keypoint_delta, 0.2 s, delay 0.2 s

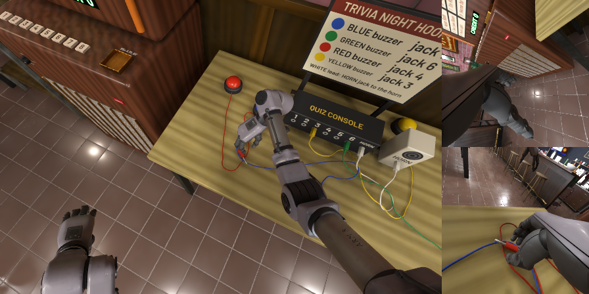R 110 757 327, 6 98 -16, -94 0 -33, 28, tips 15 26 124, 22 68 125, 5 68 125, -11 40 66, -27 38 59. L -407 687 17, -40 92 -5, 17 2 -98, 96, tips 15 12 123, 26 -105 124, 5 -106 125, -16 -106 122, -40 -102 103. Base. Camera 819, 0 92 40, 100 0 0

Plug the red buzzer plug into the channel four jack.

R475517499505501508502500493t500500500i500501500m500501500r500500500l500500500 L500500500500500500500500500 B500500500
